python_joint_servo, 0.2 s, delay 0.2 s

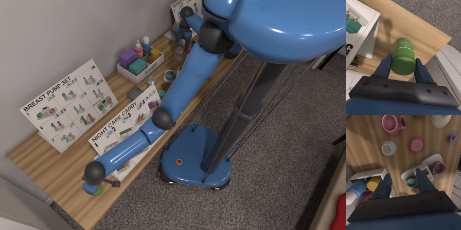R joints 0 1 110 0 -111 -90, 431 -214 182, 0 0 -100, -100 0 0, 63. L joints 77 26 62 11 -81 -64, 239 727 110, 21 8 -97, -25 97 2, 57. Torso joints 845. Base. Camera -120 815 1131, 25 -49 -83, -81 -58 10
right.servo_j([0.000, 0.010, 1.927, 0.003, -1.937, -1.566])
right.gripper.move(0.063)
left.servo_j([1.348, 0.448, 1.083, 0.192, -1.411, -1.112])
left.gripper.move(0.057)
torso.move(0.845)
base.move(0.000, 0.000, 0.000)

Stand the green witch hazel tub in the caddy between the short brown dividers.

right.servo_j([0.000, 0.010, 1.925, 0.003, -1.936, -1.565])
left.servo_j([1.282, 0.377, 1.470, 0.186, -1.617, -1.015])
left.gripper.move(0.051)
